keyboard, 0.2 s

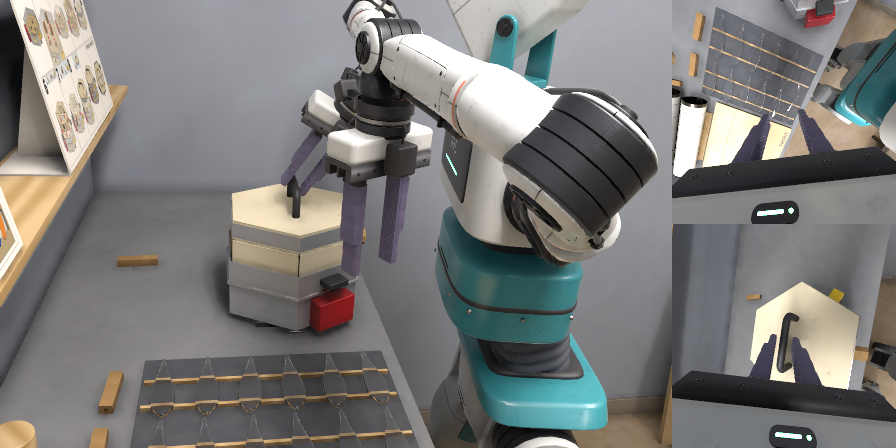R -46 393 1074, -51 84 18, 86 49 14, 28. L 67 356 716, 0 100 0, 77 0 64, 53. Base. Camera 1493, 3 40 92, 100 -7 0

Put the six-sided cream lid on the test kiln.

R> d8 r17 w5 l1
